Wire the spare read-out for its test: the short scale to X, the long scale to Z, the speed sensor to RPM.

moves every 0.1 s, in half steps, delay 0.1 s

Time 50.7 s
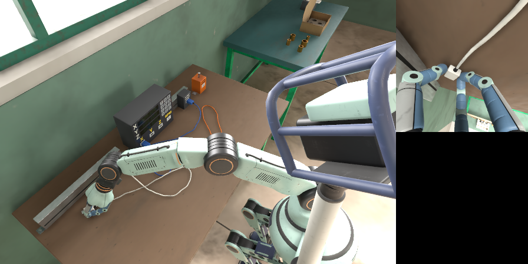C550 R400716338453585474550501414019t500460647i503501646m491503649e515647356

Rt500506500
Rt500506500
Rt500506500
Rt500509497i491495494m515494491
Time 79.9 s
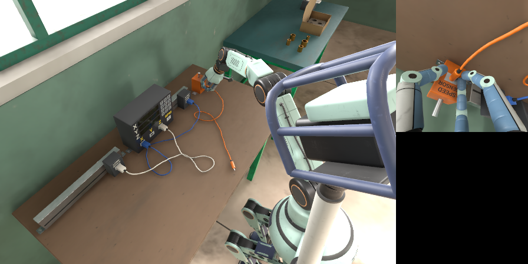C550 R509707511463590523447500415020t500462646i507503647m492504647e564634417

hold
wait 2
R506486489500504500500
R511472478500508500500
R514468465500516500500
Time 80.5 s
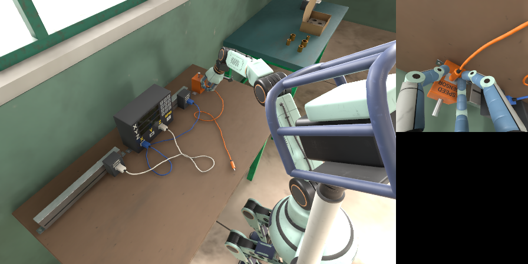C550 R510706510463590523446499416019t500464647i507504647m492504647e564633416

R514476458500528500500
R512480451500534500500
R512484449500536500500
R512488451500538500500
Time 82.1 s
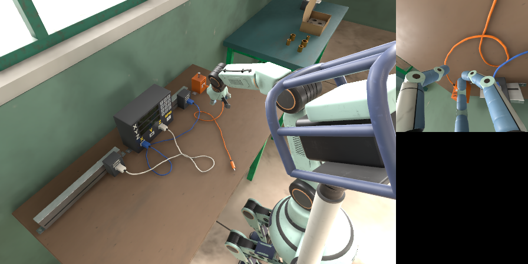C550 R520697473502589545400499505019t500464647i507504647m492504647e566606381

R505500464500538500500
R505500466500538500500
R507500466500538500500
R507500466500538500500
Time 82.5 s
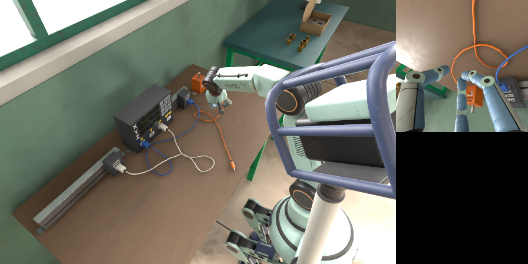C550 R522697465515589542406499534019t500464647i507504647m492504647e565606379

R507498465500540500500
R507498466500538500500
R506500468498538499500
R506500468498538499500
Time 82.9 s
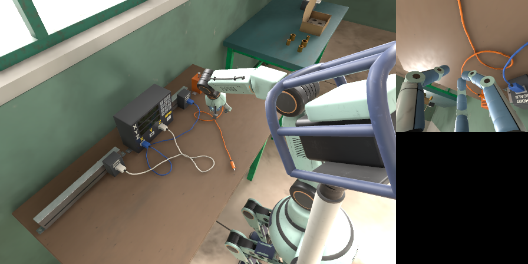C550 R524696458526589537420499560019t500464647i507504647m492504647e564606378

R507500466500538500500
R507498466500538500500
R507498466500538500500
R506500468500538500500
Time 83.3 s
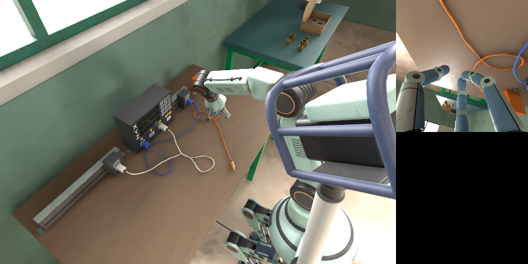C550 R526696449537589526443499582019t500464647i507504647m492504647e562607378

R506500470498536499500
R504500482498522499500
hold
hold
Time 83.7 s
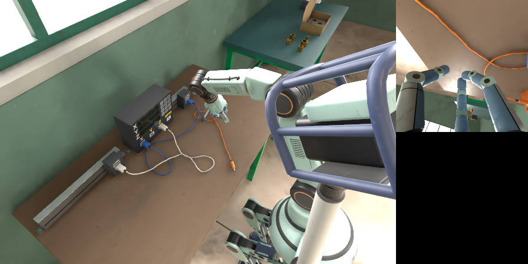C550 R527696444541589518461500592019t500464647i507504647m492504647e561608379

hold
R504500487500516500500
R507500471500532500500
R507498466500536500500
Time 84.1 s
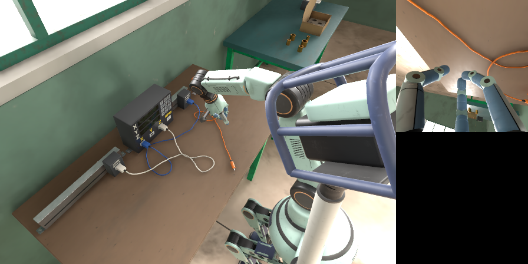C550 R528696441543589513473500596019t500464647i507504647m492504647e561608379

R506498468500538500500
R509498467500540500500
R509500467500538500500
R509498467498538499500
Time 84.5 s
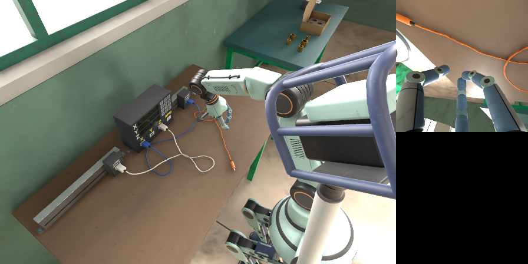C550 R530695434545589502498499600019t500464647i507504647m492504647e561608379

R509498467498538499500
R509500465500538500500
R509500465500538500500
R509498465498538499500
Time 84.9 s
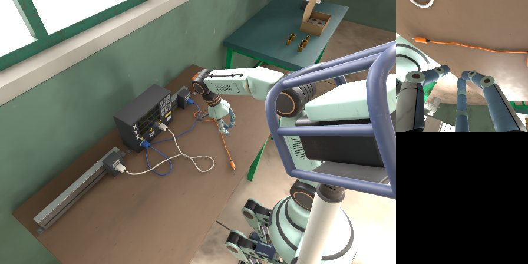C550 R532695426544589489527499596019t500464647i507504647m492504647e563607378

R509498465498538499500
R510500463500538500500
R511502461500538500500
R511502461499538502500
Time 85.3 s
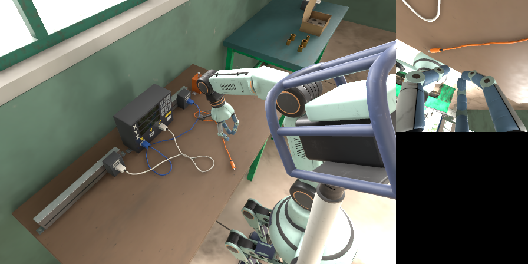C550 R534695418539589476553499585019t500464647i507504647m492504647e565605376

R511504461499538502500
R511506459498538499500
R511508459498538499500
R512512458500538500500
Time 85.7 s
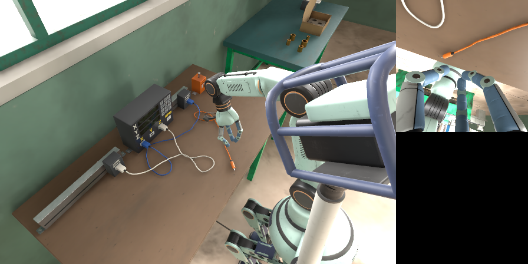C550 R536696407529589464578500563019t500464647i507504647m492504647e571602372

R512516458500536500500
R511524459500538500500
R510532463498538499500
R507534471499532502500
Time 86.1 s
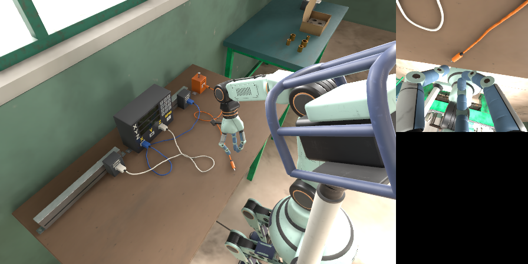C550 R538702398518589458592500538019t500464647i507504647m492504647e574600368

R507536479499528502500
R504532487500522500500
R502526494500516500500
R501520498500508500500
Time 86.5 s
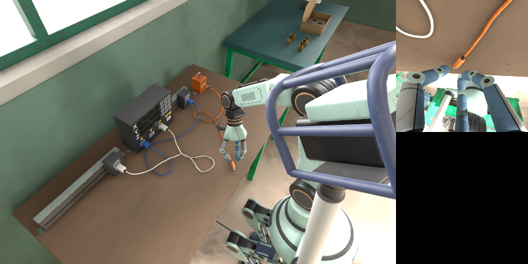C550 R539708395511589455597500523019t500464647i507504647m492504647e575600368

R501516498
R500510500
R500504500
hold
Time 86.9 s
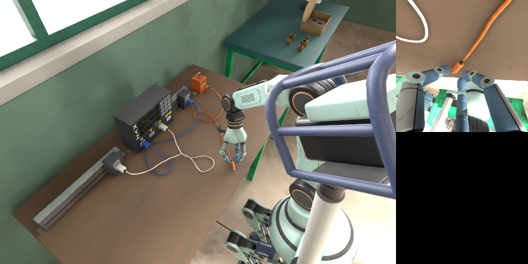C550 R539711395510589455598500521019t500464647i507504647m492504647e574600370

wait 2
R500504500
R502508501
R502512501
R502516501
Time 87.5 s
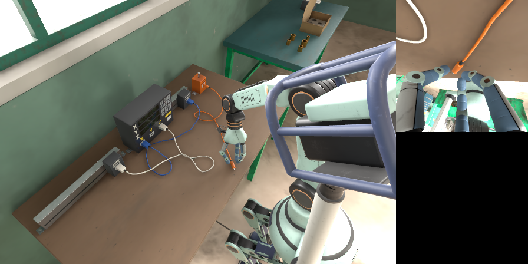C550 R539712395510589455598500521019t500464647i507504647m492504647e574600370

R502520501
R502520501
R500516500
R500512500
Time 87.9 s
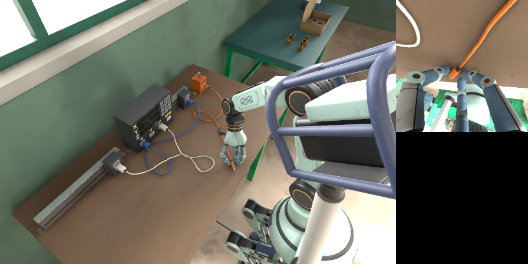C550 R540716395510589455598500521018t500464647i506503646m492504647e572602372

R501510498i503502501
Ri505502502
Ri508503503
Rt500501500i510503504
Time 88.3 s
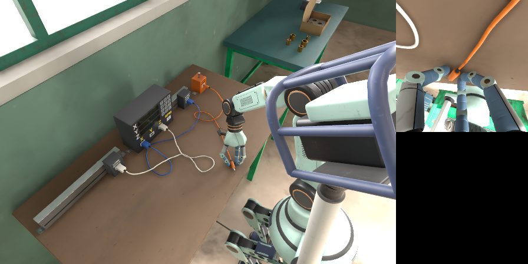C550 R539716395509589455598501521018t500465646i505504645m491504647e572602372

Rt500504500i504501501m500501499
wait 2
Ri503501502
Rt500504500
hold
Rt500506499i496497498m508496496
Rt500519494i481488486m523487484
Rt500531486i470482471m534481469
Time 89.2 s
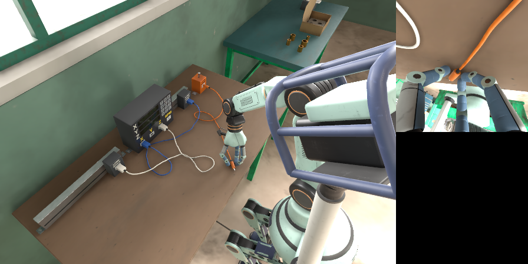C550 R539716395508589455598502521015t500467646i505503645m493503646e572601372

Rt500530485i468484468m534483466
Ri467485468m535484466
hold
hold
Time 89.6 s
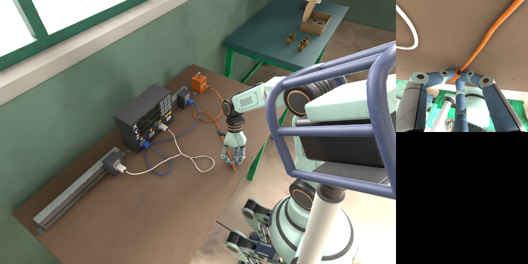C550 R539717395509589455598501521006t500476643i504499643m494499644e572602373

hold
hold
hold
R497488501501498498500
R494472504503494499500
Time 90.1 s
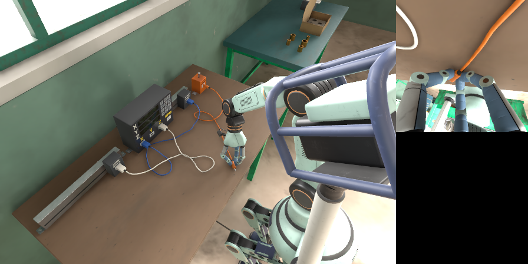C550 R539717395509589455598500521006t500476643i504499643m494499644e572602373

R489468507504484501500t500522489i469485471m533485469
R484472510506472502500t500516493i475488479m528488477
R479476514508466502500t500515494i476488481m527489479
R476480515508464502500
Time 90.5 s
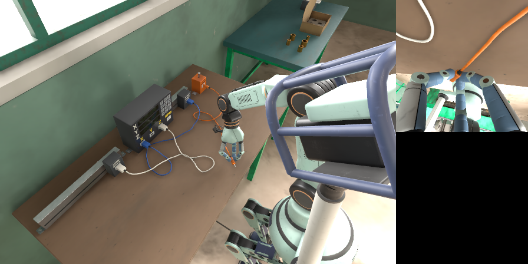C550 R537710397515590460593500536006t500476643i504500643m494499644e573601370

R478484516507462504500i475488480
R478488516507462504500t500517493m527488478
R478492516507464504500i474488479m528488478
R477492513506464506500
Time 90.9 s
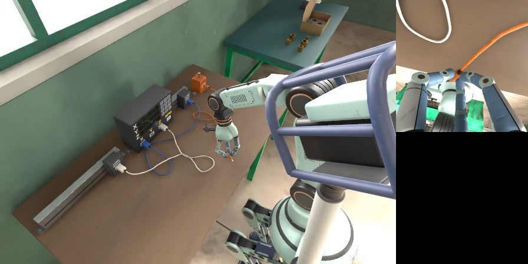C550 R531707401523593472577500564006t500476644i504500644m494499645e571601370

R479494514504462506500
R479494514504462506500
R480496515506462506500t500517492
R480496515506462506500
